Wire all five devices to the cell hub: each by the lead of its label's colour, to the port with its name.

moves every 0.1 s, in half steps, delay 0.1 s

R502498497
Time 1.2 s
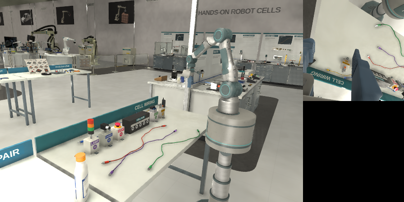C517 R588606726499600500459500409090e630490657

R502500497
R502508497e499512502
R502520497e499526502
R500532496e499538502
R499542497e498544503
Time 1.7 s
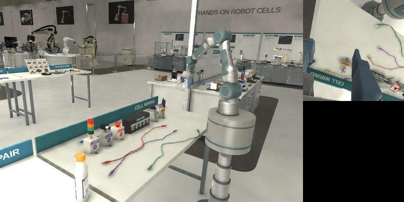C517 R588611726499600500459500409090e630494657

R502552497e497548505
R502554497e496548507
R502546497e498546503
R499540497e499544502
R502540497e499544502
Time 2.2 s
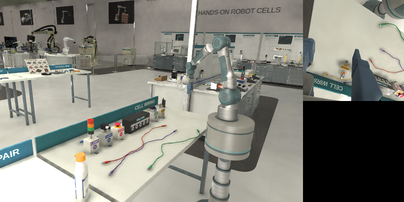C517 R588624726499600500459500409090e630506658

R502540497e499544502
R502540497e499544502
R501538498e499544502
R499540497e499544502
R501542498e499544502
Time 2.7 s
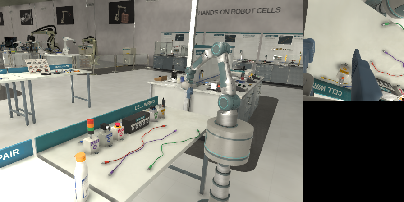C517 R588634726499600500459500409090e630517658

R502542497e499544502
R502540497e499544502
R500538496e500544500
R500540496e499546502
R501542498e499546502
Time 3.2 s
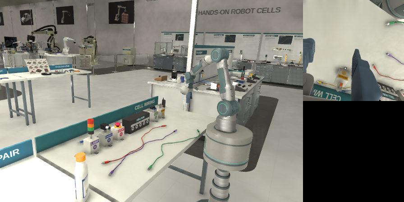C517 R588646725499600500459500409090e630529657

R501544498e499546502
R501538498e500544500
R502528497e502542497
R502516497e502530497
hold
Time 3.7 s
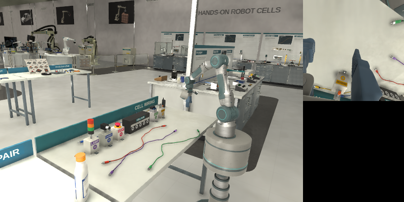C517 R588654726499600500459500409090e630539657

hold
hold
hold
hold
B500501500
B502506500
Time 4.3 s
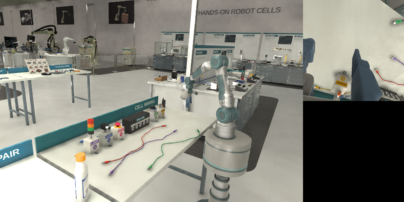C517 R588654726499600500459500409090e630539657

B505515500
B508526500
R497498494 B511537499
B514547499
B517554499
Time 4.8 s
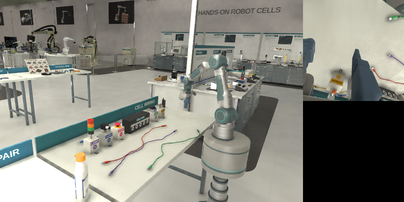C517 R580654716499600500459500409090e621539645

B519560500
B520564500
B521568499
B521568499
B521567499
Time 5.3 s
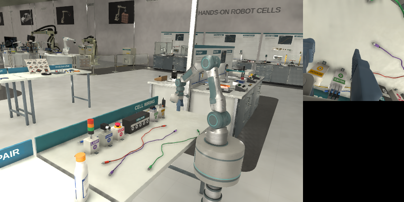C517 R558655691499600500459500409090e598539620

B520564500
B519560499
B517554499
B514546499
B511537500
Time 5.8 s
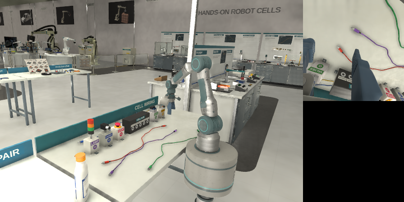C517 R537654667499600500459500409090e578539597

B508526500
B505515500
hold
hold
hold
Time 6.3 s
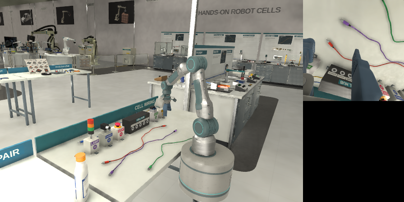C517 R531654660500600500459500409090e573539591

hold
hold
hold
hold
R480502472499496502460
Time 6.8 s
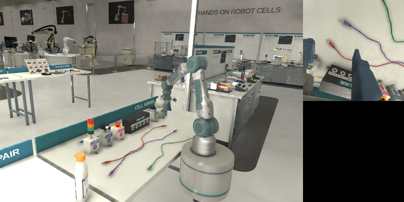C517 R531655660499600500459500409090e573539591

R456506444497492501460
R436510420496486502460
R429510412495482501460
R428512406494480503475
R428512406492480502500
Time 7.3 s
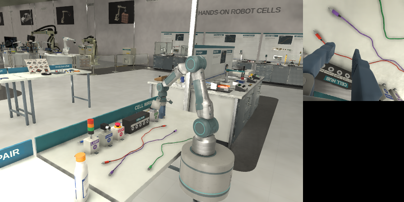C517 R518657644499600497469497405050e569539586

R426512405491480504500
R425512407491480504500
R425512407491480504500
R427512408492478502500
R425512407490478501500
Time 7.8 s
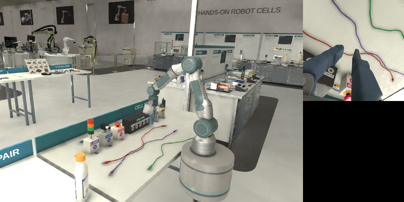C517 R499661621498600490486490401028e560540582

R426514405490480501500
R425514407490480501500
R427512408492480502500
R427512408492480502500
R427512408490480501500
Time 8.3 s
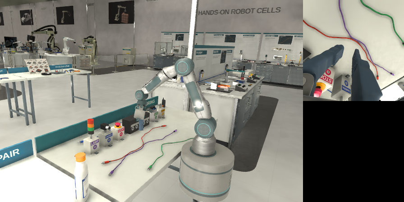C517 R478665595501599483506483402028e548544578

R427512408490480501500
R426512410490480501500
R427512408491480499500
R427514408491480499500
R427514408491480499500
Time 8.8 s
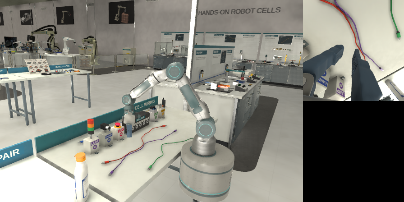C517 R461668574506597478521477405028e532552572

R427512411491480499500
R427512411491480499500
R427512411491480499500
R429514412491480499500
R430514414491480499500
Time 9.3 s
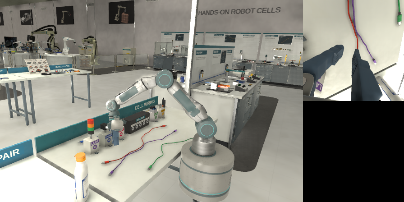C517 R442672550513595473537470412028e516566563

R438516424494482499500
R448520434494486499500
R467526457496490500500
R483528478
R495518492
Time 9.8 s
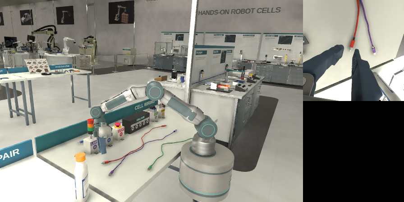C517 R429678534519594471548466419028e504580557

R501506498499500502500
hold
R503496502
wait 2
R503496502
R505494503
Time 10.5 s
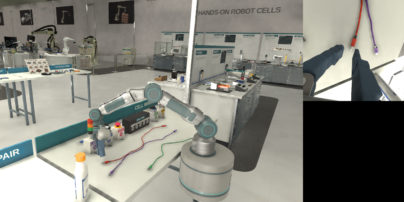C517 R428680533518594470548465419028e504581557

hold
hold
hold
R520508498500502500493
R536520494
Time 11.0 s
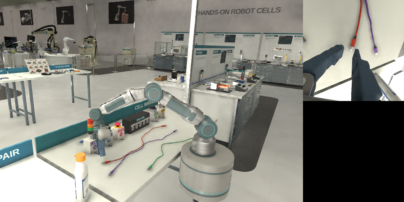C517 R429680533518594470548465419028e505580557

R542528492497502501500
R535532495497504501500
R522532499
R512530500500500500493
R503522502
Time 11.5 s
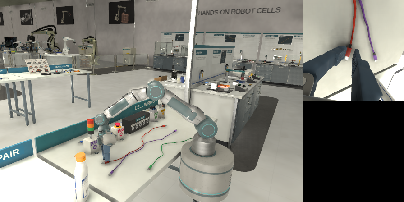C517 R436688532517594469546465419014e506578557

R501514503
R500508504
R502508504
R503506502
hold
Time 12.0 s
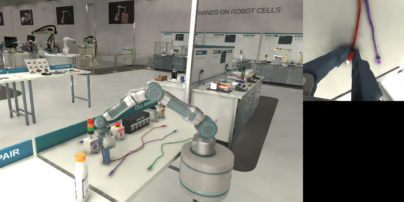C517 R436692532517594469547465419013e505580557

hold
R503500499500500500486
hold
hold
hold
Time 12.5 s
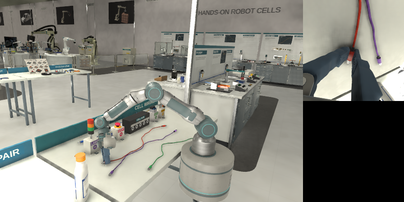C517 R436692532517594469547465419012e505580557

hold
hold
R503488502
R505474503500502500500
R509448517498510499500
R516434532497520498500
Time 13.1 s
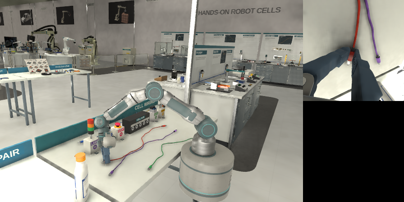C517 R436689533517594469546465418011e507577558

R523436560494530499500
R530454578494538499500
R534472592494540499500
R537482594494540499500
R536488596494540499500
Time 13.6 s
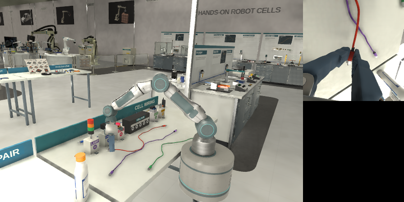C517 R443677553506591459516459410011e517564570

R536490596494540499500
R536494596493538500500
R536498596495538501500
R535500598495540501500
R536502596495540501500
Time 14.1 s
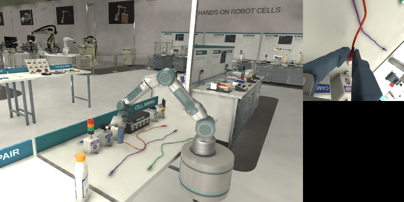C517 R451676575492589454488454412011e527558583

R535506595495540501500
R533510594496540502500
R528516591496538502500
R520518584496534502500
R502518567498524503500
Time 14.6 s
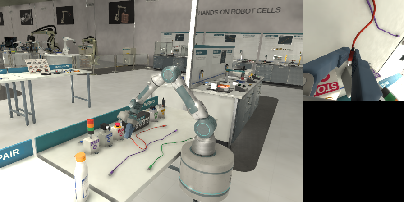C517 R458679600474586455459449424011e534558596

R487514546499516502500
R487508522
R494502506
hold
hold
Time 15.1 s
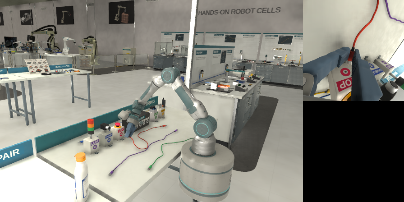C517 R456682608469585457453447429011e533560599

hold
hold
R500498496
hold
R500498496
hold
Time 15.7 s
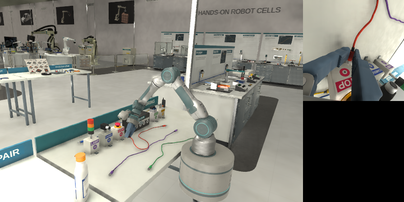C517 R456682608469585457453447429011e533560599

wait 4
R492498509
R483498518
R479498520
R482498515
R487498511
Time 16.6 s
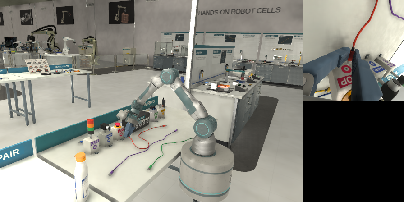C517 R453682611469585457453447429011e531563601

R489496507
R492496505
R492498505
R492498505
R490498508
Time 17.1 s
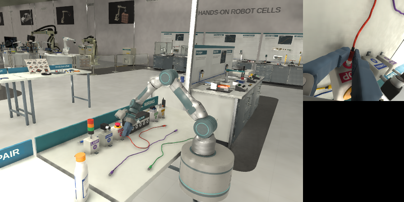C517 R450683612470585457453447429011e529564602

hold
R494496506
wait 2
R494496506
R493496508
R490496508
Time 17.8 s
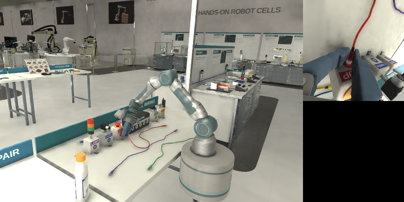C517 R449683613470585457453447429011e528565602

R489496510
hold
hold
hold
R499498502503502502510
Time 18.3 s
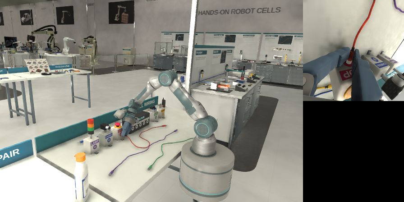C517 R449683613470585457453447429011e528566602

R501498498503502502506
hold
hold
hold
hold
hold
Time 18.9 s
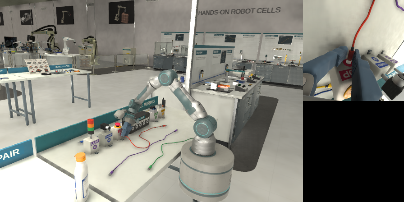C517 R448683613469585458453448429017e529565602

R511480504
R523464509500502500500
R535450511500510500500
R544452512501520498510
R555464528502532497500
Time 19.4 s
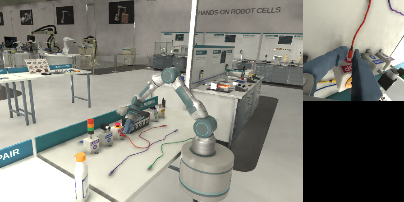C517 R455675616466585460448448432017e536558600

R566482549502544497500
R574494567502552497500
R578500576503556495500
R580502580504558493500
R581502578504558493500
